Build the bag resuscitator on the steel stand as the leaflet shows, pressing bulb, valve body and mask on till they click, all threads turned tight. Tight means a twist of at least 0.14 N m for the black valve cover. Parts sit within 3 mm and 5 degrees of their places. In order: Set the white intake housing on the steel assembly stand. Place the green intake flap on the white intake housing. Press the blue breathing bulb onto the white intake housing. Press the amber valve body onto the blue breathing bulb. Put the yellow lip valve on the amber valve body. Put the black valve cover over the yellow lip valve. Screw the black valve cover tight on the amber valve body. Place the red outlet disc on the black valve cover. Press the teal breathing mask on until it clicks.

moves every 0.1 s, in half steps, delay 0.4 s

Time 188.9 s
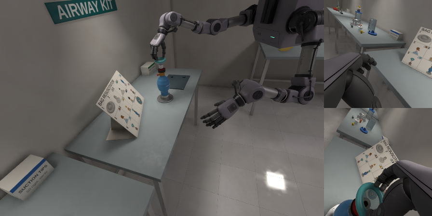C537 R487581497499600500428499431048t515516624i523578625m505578625r489540566l473537560e579553531 L547630403441564548563499578096t515526617i527381616m505381617r483381614l458387595e668626417

Rm500501501
hold
R510540502
R507534502
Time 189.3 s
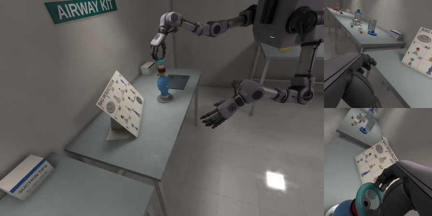C537 R487581497498600499428498431048t515515624i523578625m505578625r489540566l473537560e579556531 L547630403441564549563500578096t515526617i527381616m505381617r483381614l458387595e668626418

R504524502i500502500
R501514501
R500506500
R499496499t500499500
R497488500i500499500
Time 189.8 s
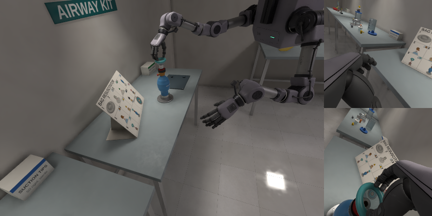C537 R487581497499600500428499431047t515516624i523578626m505578625r489540566l473537560e579555531 L547630403441564549563499578096t515526617i527381616m505381617r483381614l458387595e668626418

R499488501
hold
hold
hold
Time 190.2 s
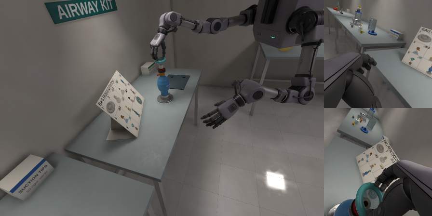C537 R487581496500600500428500431049t515516625i523579626m505579626r489540566l473537560e579551531 L548630403441564549563499578096t515526617i527381616m505381617r483381614l458387595e668626417

hold
hold
Rt500497500i500503500m500503500
Rt500493500i501506500m500506500
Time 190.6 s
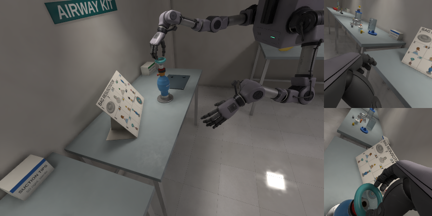C537 R487579497500600500428500431049t515515625i523578626m505579626r489540566l473537560e579549531 L548630403441564549563499578096t515526617i527381616m505381617r483381614l458387595e668626417

Rt500490500i501510500m500509500
Rt500489500i501511500m500511500
Rt500489500i501511500m500511500
Rt500489500i501511500m500511500
Rt500489500i501510500m500510500
hold
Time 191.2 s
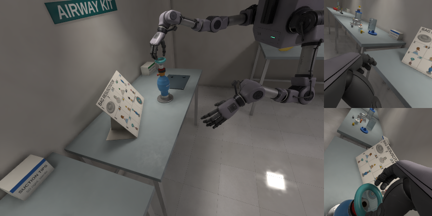C537 R487579497500600500428500431060t515509625i524584626m505584626r489540566l473537560e579549531 L548630403441564549563499578096t515526617i527381616m505381617r483381614l458387595e668626417

hold
Rm500501499
R499506499
R499516499
